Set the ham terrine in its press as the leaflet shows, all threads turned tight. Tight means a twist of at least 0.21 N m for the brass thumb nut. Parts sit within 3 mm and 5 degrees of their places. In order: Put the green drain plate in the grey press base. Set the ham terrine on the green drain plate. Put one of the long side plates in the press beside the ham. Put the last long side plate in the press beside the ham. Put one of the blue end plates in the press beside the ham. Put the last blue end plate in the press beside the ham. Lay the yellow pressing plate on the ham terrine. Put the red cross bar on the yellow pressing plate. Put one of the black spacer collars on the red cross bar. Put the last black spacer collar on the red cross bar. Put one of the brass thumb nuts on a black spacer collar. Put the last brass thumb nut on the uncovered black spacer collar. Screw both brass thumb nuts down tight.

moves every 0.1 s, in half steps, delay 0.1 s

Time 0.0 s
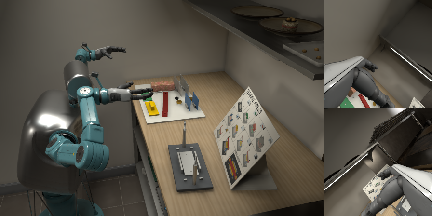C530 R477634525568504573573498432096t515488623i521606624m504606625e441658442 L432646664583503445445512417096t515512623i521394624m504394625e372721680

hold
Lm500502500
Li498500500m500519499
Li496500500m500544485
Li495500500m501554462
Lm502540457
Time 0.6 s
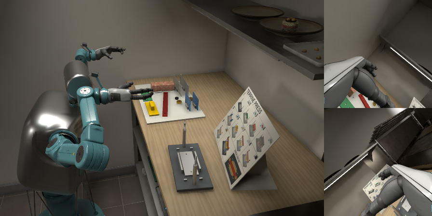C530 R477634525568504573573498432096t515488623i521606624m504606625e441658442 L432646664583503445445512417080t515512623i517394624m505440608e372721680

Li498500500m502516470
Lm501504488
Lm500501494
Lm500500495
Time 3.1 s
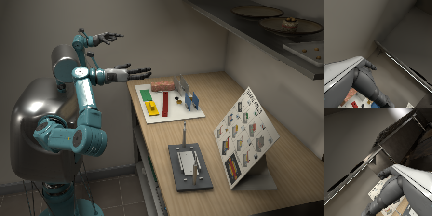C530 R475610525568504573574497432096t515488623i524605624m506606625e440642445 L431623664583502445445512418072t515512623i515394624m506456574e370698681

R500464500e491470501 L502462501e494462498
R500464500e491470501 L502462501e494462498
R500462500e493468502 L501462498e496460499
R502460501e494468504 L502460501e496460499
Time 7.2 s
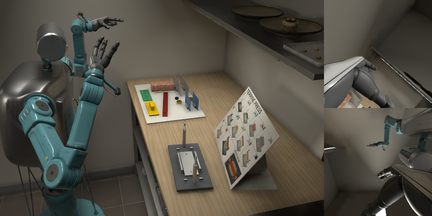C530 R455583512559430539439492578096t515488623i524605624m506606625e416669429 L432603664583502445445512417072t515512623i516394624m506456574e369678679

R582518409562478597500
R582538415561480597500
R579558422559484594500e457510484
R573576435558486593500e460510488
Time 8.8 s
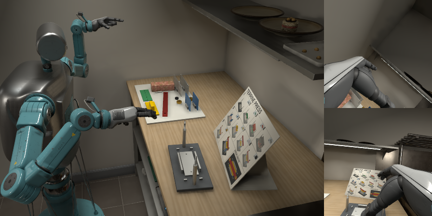C530 R477647482537565566592466482096t515488623i524605624m506606625e388669419 L432603664583502445445512417072t515512623i515394624m506456574e369678679

R468532507514496537500e492492497
R472524507512496530500e492494497
R476516506509498522500e492494497
R481512506506498517500e494494498
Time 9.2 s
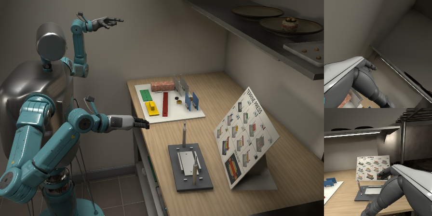C530 R469654483518565574598492483096t515488623i524605624m506606625e386667419 L432603664583503445445512417072t515512623i516394624m506456574e369678679

R486508503504498512500
R494506500502498507500
hold
hold
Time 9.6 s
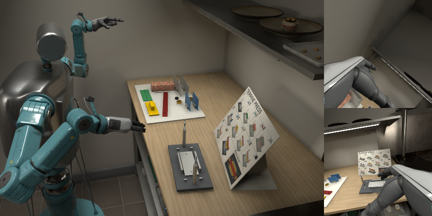C530 R467655484513564575599500484096t515488623i524605624m506606625e386667418 L432603664583502445445512417072t515512623i515394624m506456574e369678679

hold
L502502501502500501500
L511510504505500504500
L527522508509500510500e506502500
L542536513515500516500e511502500
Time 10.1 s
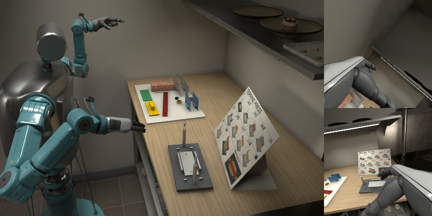C530 R467655484513565575599500484096t515488623i524605624m506606625e386667418 L435606665583507445444513418072t515512623i516394624m506456574e370678679

L558550517523500523500e520502499
L570568517530502528500e520502497
L580586514537504533500e518504496
L584602514543508539500e523504496
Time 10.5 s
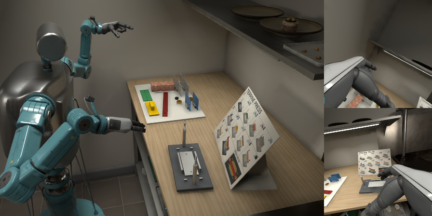C530 R467655484513565575599500484096t515488623i524605624m506606625e386667418 L449621668578535448440518422072t515512623i515394624m506456574e374679679

L583616511548512543500e527502495
L578630507551516546500e527504495
L571638504553520547500e526506492
L559638502553526547500e526504492
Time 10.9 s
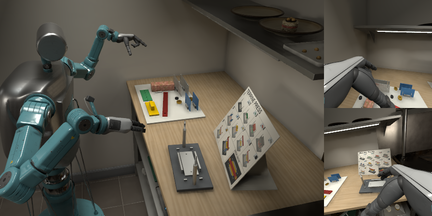C530 R467655484513565575599500484096t515488623i524605624m506606625e386667418 L465650671554575461424522438072t515512623i515394624m506456574e379680677

L545636499551528546500e524504492
L530628498547528545500e522504493
L520614499543528541500e519502494
L511596500536528535500e517502494
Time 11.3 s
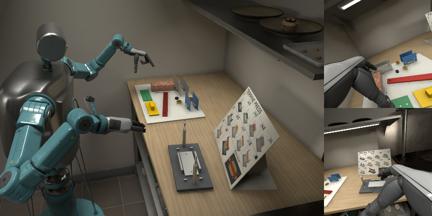C530 R467655484513565575599500484096t515488623i524605624m506606625e386667418 L471678672518597484408511462072t515512623i515394624m506456574e384680676

L506576502530524528500e515502495
L501554503522518521500e510502497
L499534502514512514500
L500514500
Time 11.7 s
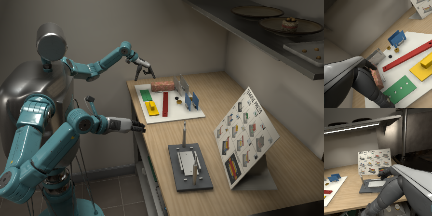C530 R467655484512565575599500484096t515488623i524605624m506606625e386667418 L471690673501600499403501477072t515512623i515394624m506456574e386681675

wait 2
L500500500
Lt500499500i500501500
L500512500t500494502i500506502
L500530500t500489501i500511501
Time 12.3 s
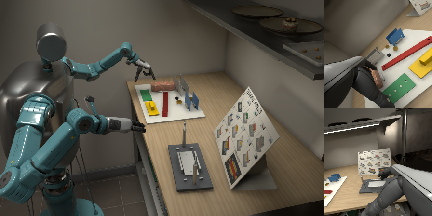C530 R467655484513565575599500484096t515488623i524605624m506606625e386667418 L471691673501600500403500477070t515511623i516396624m506456574e386681675

L502550501499500502500t500486500i500515498
L502560501t500489498i500511496
L500556500t500493496i500503499
L500540500t500496495i500502497
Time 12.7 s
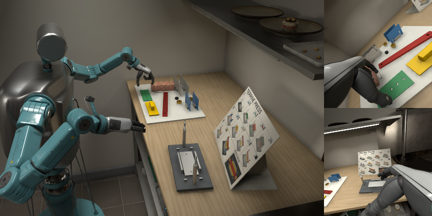C530 R467655484513565575599500484096t515488623i524605624m506606625e386667418 L471702673500600499403499477047t515496623i516412623m506456574e383686673

L500522500t500496502i500505500
Lt500502503i500501499
Lt501500499i500499499
Lt500500496
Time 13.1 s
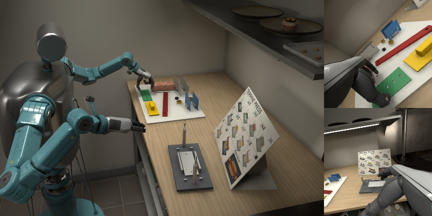C530 R467655484513565575599500484096t515488623i524605624m506606625e386667418 L471706673500600500403500477044t516494624i516414622m506456574e382687673

L500500500t498499496
L500516500t499500498
L502538501
L503548499t499500500
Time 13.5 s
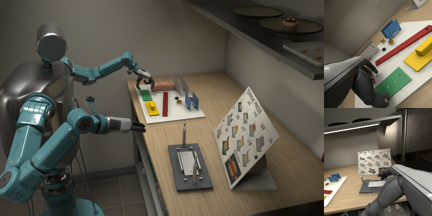C530 R467655484513565575599500484096t515488623i524605624m506606625e386667418 L471708673500600500403500477043t515493619i516413621m506456574e381688672

L503544499t500501500
L500536500503498499500
L500528500t501500500
L500522500500500500500
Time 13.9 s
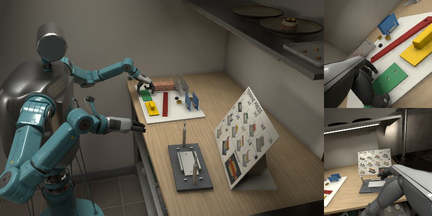C530 R467655484513565575599500484096t515488623i524605624m506606625e386667418 L471717673500600501403500477044t515493619i516413621m506456574e379691670

L500516500
R501500503 L500514500
Li499500499
hold
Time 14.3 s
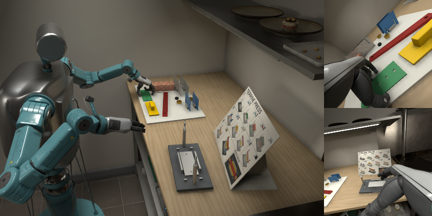C530 R467655484513564575599500484096t515488623i524605624m506606625e386667418 L471718673500600500403500477044t515493619i516413620m506456574e379691670

hold
L500518500t500497496i500504494
L500522500t500490488i501510488
L500524500t501488491i501508494
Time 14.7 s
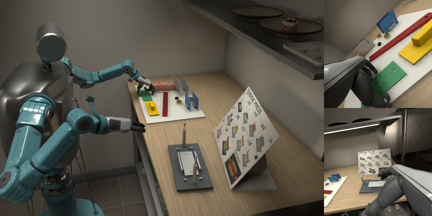C530 R466655484513564575599500484096t515488623i524605624m506606625e386667418 L471719673499600500403499477040t515492617i515417616m506456574e379692670

R502500501 L500518500t500494499i500504500m500500499
Lt499499503i500502503m500500497
hold
Lm500500497
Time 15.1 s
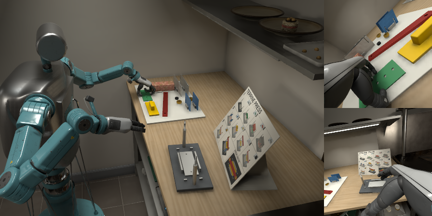C530 R466655484513564575599500484096t515488623i524605624m506606625e386667418 L472720673501600501403501477032t515486612i515420613m506456572e378692670

Lt500499501
hold
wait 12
L498502499
L498490499
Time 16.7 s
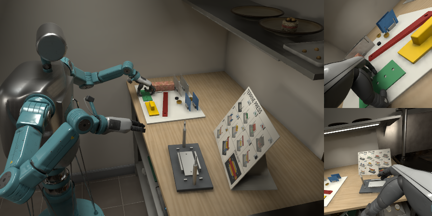C530 R467655484513564575599500484096t515488623i524605624m506606625e386667418 L471719673500600501403500477032t515486612i515420613m506456570e378692670

L501470492500498500500t500497499i500503499
L501452481500496500500
L500450460500494500500i500502499
L502456437500490500500t500502497i500497497m500500504
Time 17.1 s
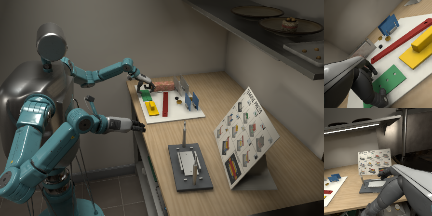C530 R467655484513565575599500484096t515488623i524605624m506606625e386667418 L471711668500600500403500474028t515483612i515424612m506456570e381690670

L502464413500490500500t501500495i501500496
L503468399500490500500i501501496
L502474390499492502500t501497497i501503498
L503478386499494502500t500496499i500504499
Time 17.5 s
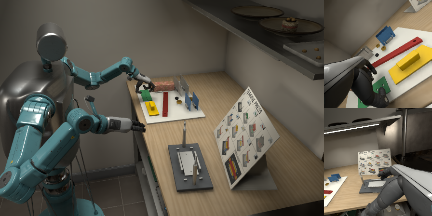C530 R467655484513565575599500484096t515488623i524605624m506606625e386667418 L472704648500600501406500467027t516483607i516424608m506456574e391693665

L502486411500496500500t500495500i500505500
L502494458i500505500
Lt501497500i501505500
Li501505500
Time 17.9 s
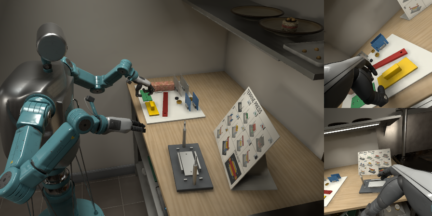C530 R467655484513565575599500484096t515488623i524605624m506606625e386667418 L472702636500600501406500465019t516478607i517430607m506456574e398695660

L500500500500500500500i501505500
Lt500497500i500505500
Lt500496500i500505500
Lt500496500i500505500
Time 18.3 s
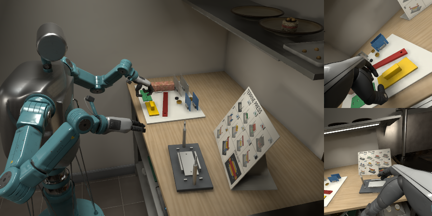C530 R467655484513565575599500484096t515488623i524605624m506606625e386667418 L472702636500600501406500465013t517475607i518436608m506456574e398695660

Lt501496500i501505500
Lt501496500i501505500
Lt500496500i500505500
Lt500496500i500505500
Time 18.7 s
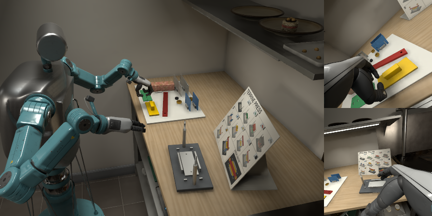C530 R467655484513565575599500484096t515488623i524605624m506606625e386667418 L472702636500600501406500465005t518470607i519442608m506456574e398695660

Lt500496500i500505500
Lt500496500i501505500
Lt500496500
Lt500496500
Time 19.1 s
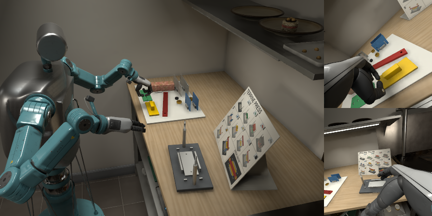C530 R467655484513565575599500484096t515488623i524605624m506606625e386667418 L472702636500600501406500465000t518465607i519448608m506456574e398695660

L499496502t500502500i499491500
L499484508t500509501i498485500
L499476525500502500500t499514500i497483500
L498478552500506500500t498517500i497482500
